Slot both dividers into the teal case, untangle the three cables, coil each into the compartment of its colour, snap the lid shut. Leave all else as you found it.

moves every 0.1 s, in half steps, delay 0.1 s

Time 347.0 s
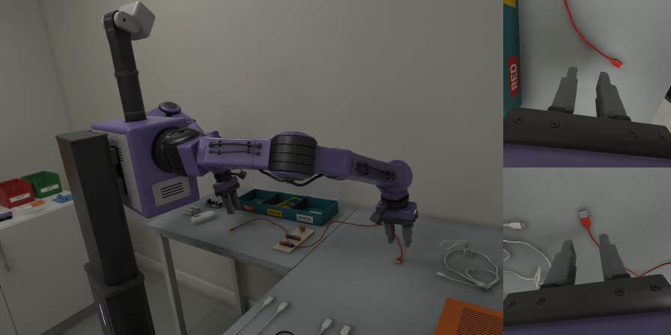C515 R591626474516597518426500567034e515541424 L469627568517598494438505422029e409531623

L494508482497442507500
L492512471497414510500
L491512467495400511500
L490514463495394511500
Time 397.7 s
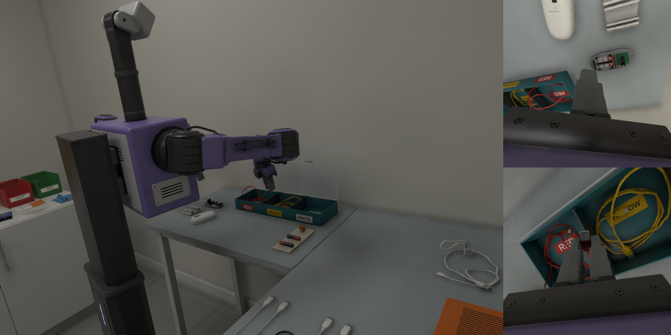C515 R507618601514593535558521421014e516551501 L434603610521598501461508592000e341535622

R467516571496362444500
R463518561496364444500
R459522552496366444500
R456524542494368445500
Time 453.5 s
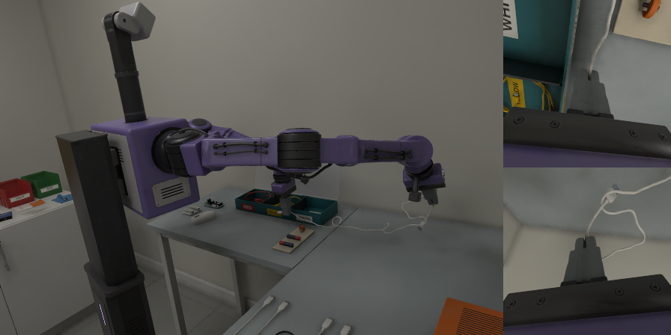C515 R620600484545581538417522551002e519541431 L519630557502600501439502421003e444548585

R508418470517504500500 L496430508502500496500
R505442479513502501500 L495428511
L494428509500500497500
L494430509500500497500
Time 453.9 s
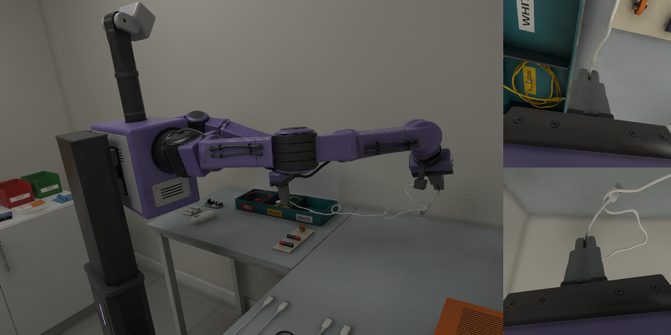C515 R621588480546577544418517555002e517539427 L518619558504600502439504421003e442541589

L494438509499500496500
R500498500 L496456508500500497500
L496474505
R500498500
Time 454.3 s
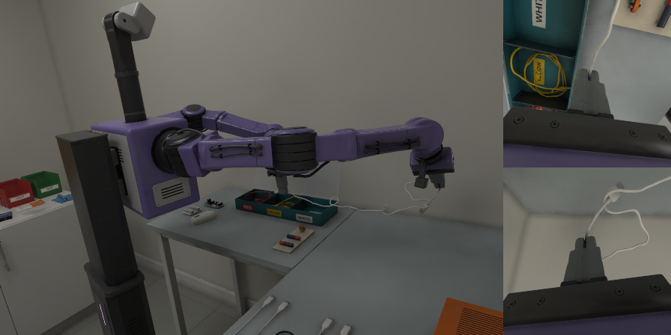C515 R621587479546577545418517555002e517539426 L518610560506600502439505421003e440534593

hold
hold
hold
hold
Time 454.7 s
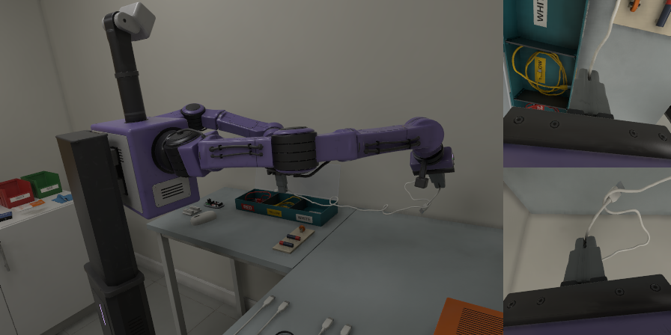C515 R621587479546577545418517555002e517539426 L517609560506600502439506421003e440533593

hold
hold
R496494495504514505500 L479484508500502497500
R496490491509528509500 L457468519501502494500
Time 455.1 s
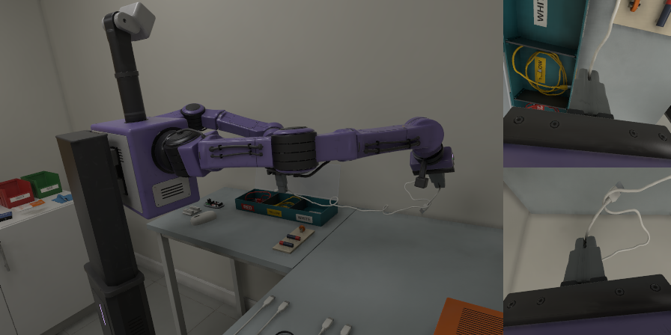C515 R621587479546577545418517555002e517539426 L517609560506600502439506421003e440533593

R493484487512538513500 L434450531503504490500
R492480486515542514500 L417440538502504489500
R491480484516542515500 L407436543502504489500
R491482484516544515500 L401436544502504489500
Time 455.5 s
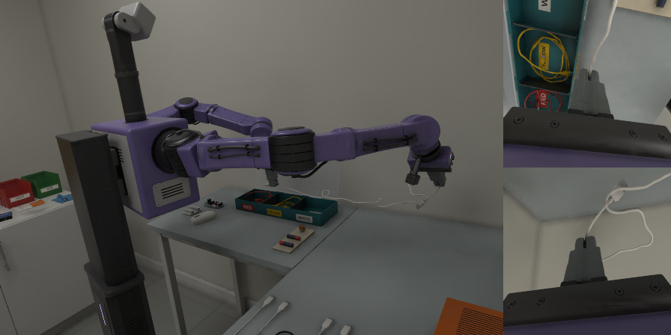C515 R620585477549577541430507571002e515538424 L508602564512599503438510422003e433527602

R493484483516544518500 L400440550503504490500
R494484485515542517500 L398444554503502493500
R495488489511530512500 L397452560503500493500
L398460564
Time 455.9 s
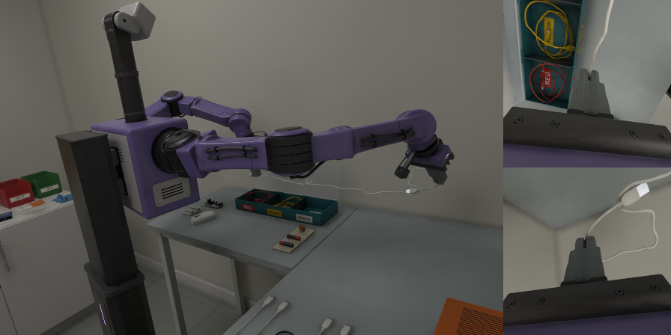C515 R619583475551579536448495585002e514538422 L493593572518598504437514423003e418520615

L405468564502500496500
L417474556
R502500499500502500500 L442482540
R500500500
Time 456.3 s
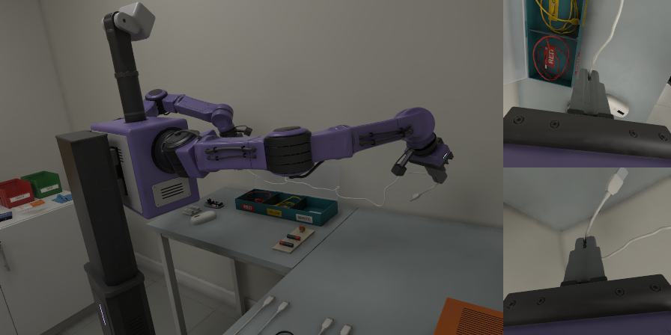C515 R619582474551579535452493587002e514538422 L479588582520598505438517423003e400516623

L487496509
R500500500 L497500502500500500500
L498500501
hold
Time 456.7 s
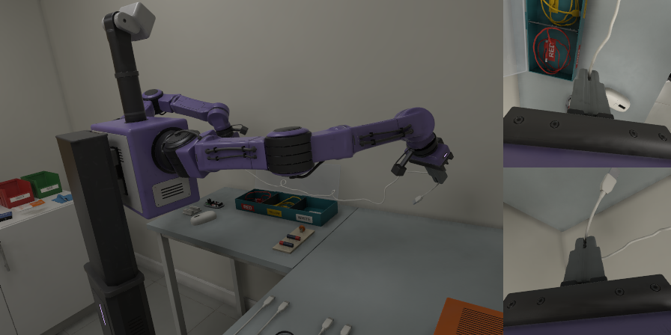C515 R619582474551579534452493588002e514538422 L476587583520598505438517424003e395516624

hold
hold
hold
hold
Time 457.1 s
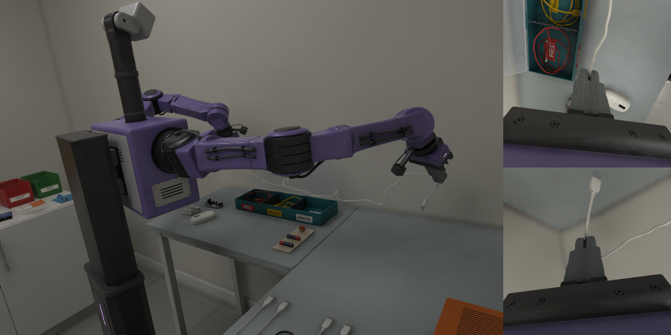C515 R619582474551579534452493588002e514538422 L476587584520598505438517423003e395516624

hold
hold
hold
hold
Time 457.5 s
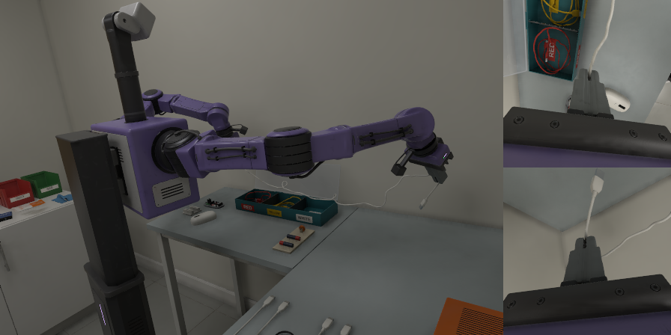C515 R619582474551579534452493588002e514538422 L476587584520598505438517423003e395516624

hold
hold
hold
hold
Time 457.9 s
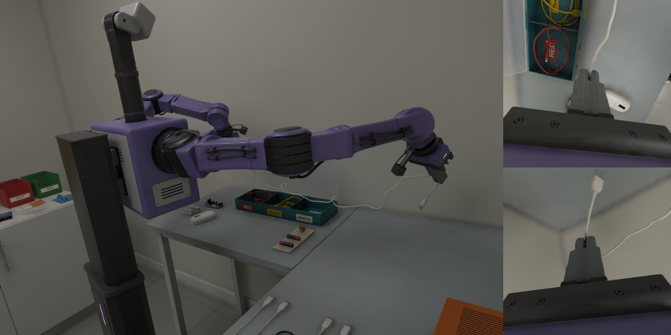C515 R619582474551579534452493588002e514538422 L476587584520598505438517423003e395516624

hold
hold
hold
R495500494485480496500 L487496512
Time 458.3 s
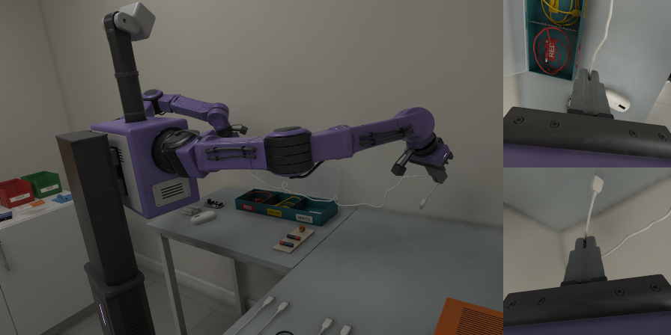C515 R619582474551579534452493588002e514538422 L476587584520598505438517423003e395516624

R492500489467462492500 L473492524
R487500482453446490500 L461488535
R486498481446438487500 L455488540
R485498479443434487500 L452486542
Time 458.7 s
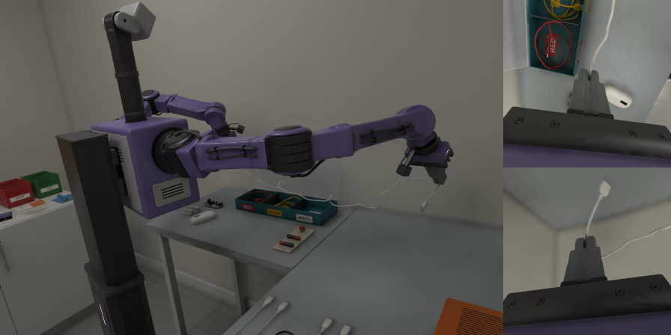C515 R618582473548582531436509577002e514537422 L472586587521598505438517424003e391516625

R488500479441432486500 L452488542
R489500478441432486500 L454488538
R489498478441432486500 L457490536
R488498477443430490500 L459492532
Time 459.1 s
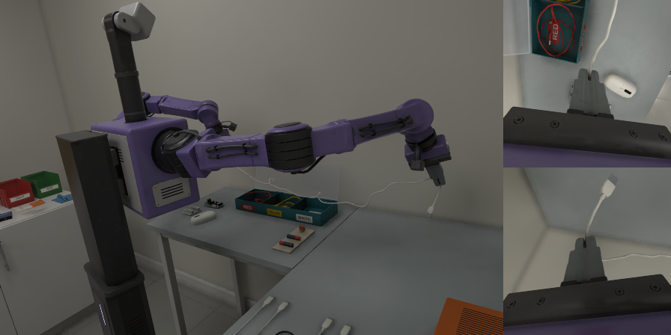C515 R616582469545587521416533543002e514536423 L465584593521598505438517424003e380517627

R488498477446428494500 L462492530501502502500
R489500478449424498500 L464494526
R491500477450424499500 L466494525
R491500477450424499500 L466496522
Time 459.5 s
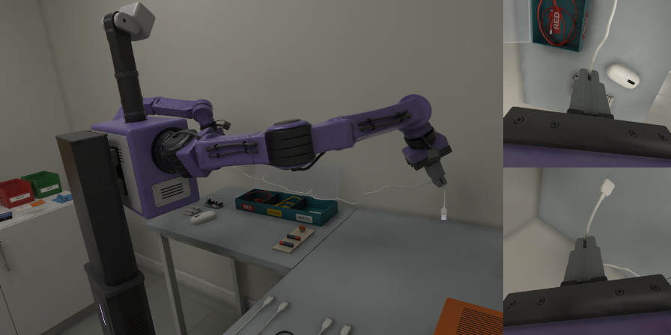C515 R614582466541590512409542497002e515535424 L459583598520598505437517424003e372518628

R491498477451424501500 L466496522
R492498479453424500500 L465496523500502500500
R493498480456430500500 L466496522
R495500484467448499500 L475498516
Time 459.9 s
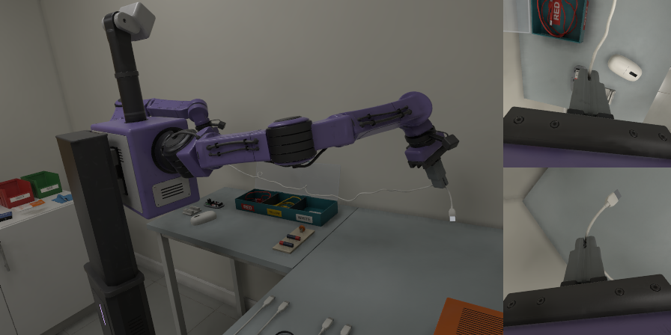C515 R612582462538592504420535451002e515533425 L454582602520598505437517424003e365520628

L487498509
hold
hold
R500500500
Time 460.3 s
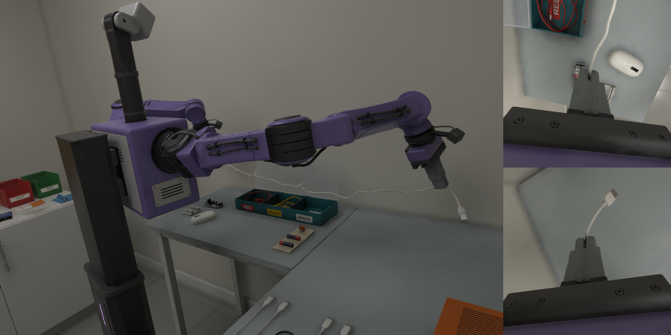C515 R612582461538593501430529435002e515533425 L452582603520598505436517425003e361522627

hold
hold
hold
hold
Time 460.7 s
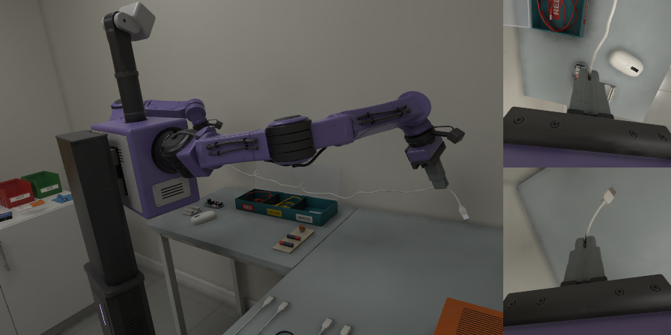C515 R612582461538593501430529434002e515533425 L452582603520598505436517425003e361522627

hold
hold
hold
hold
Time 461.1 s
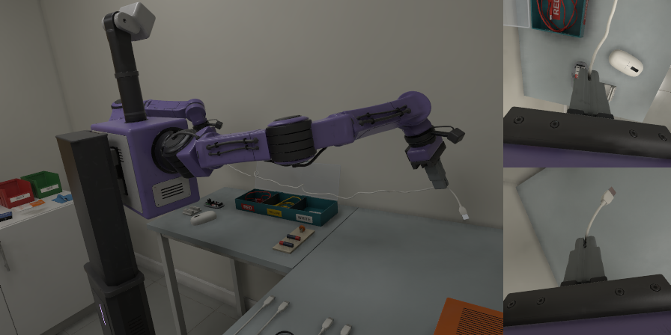C515 R612582461538593501430529434002e515533425 L452582603520598505436517425003e361522627

hold
hold
hold
hold
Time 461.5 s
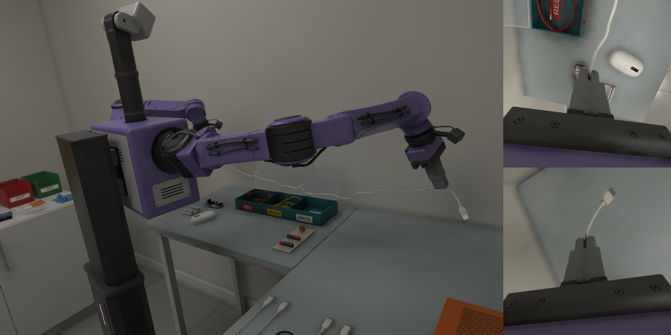C515 R612582461538593501430529434002e515533425 L452582603520598505436517425003e361522627

hold
hold
hold
hold
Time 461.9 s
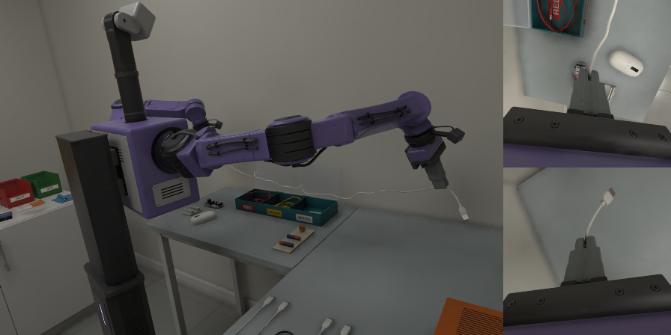C515 R612582461538593501430529434002e515533425 L452582603520598505436517425003e361522627

hold
L498500501
R503500498 L495500504
R507500493 L492500506
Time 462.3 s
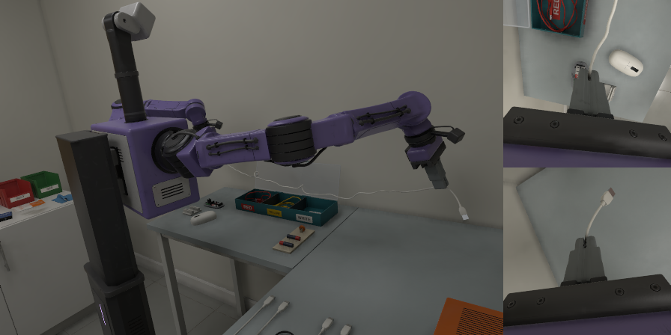C515 R612582461538593501430529434002e515533425 L452582603520598505436517425003e361522627

R510498490 L489500508
R510498490 L487500509
R512498489 L487500509
R512500489 L488500511
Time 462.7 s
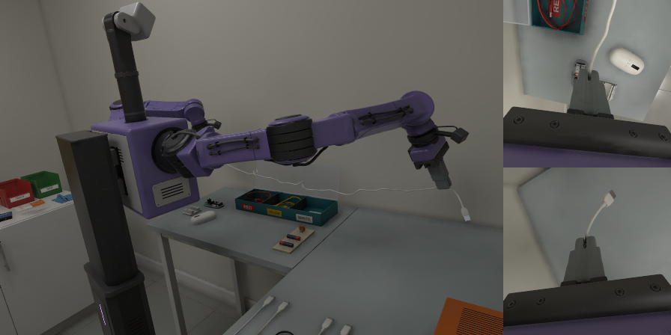C515 R613582459538593501430529434002e516533425 L450582605520598505436517425003e360522627

R512500489 L488500511
R512500489 L488500511
R512500489 L488500511
R512500489 L488498511
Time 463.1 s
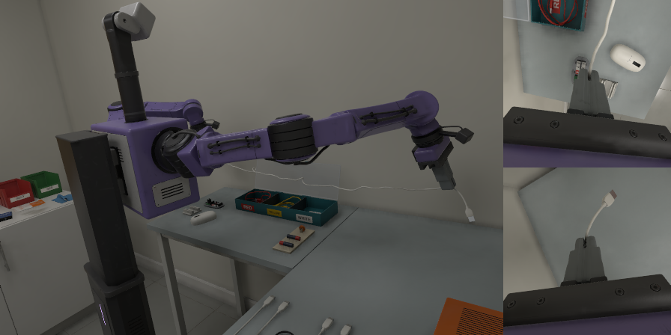C515 R615582458538593501430529434002e516532427 L449582606520598505436517425003e357524627

R513498491 L487500512
R513498491 L487500512
R512500489 L485500511
R512500489 L487500509
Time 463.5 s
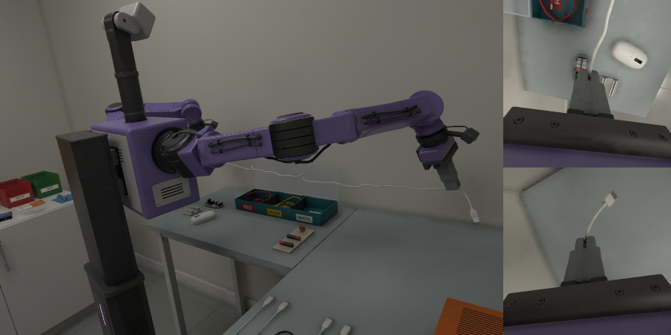C515 R617582456538593501430529434002e517532428 L447582608520598505436517425003e355525626

R512500489 L487500509
R512500489 L488500511
R512500489 L488500511
R512498489 L488500511
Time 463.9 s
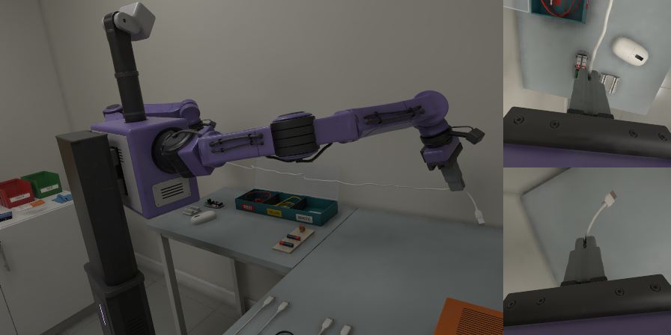C515 R619582454538593501430529434002e518532430 L445582609520598505436517425003e352527626

hold
hold
R502500499
hold
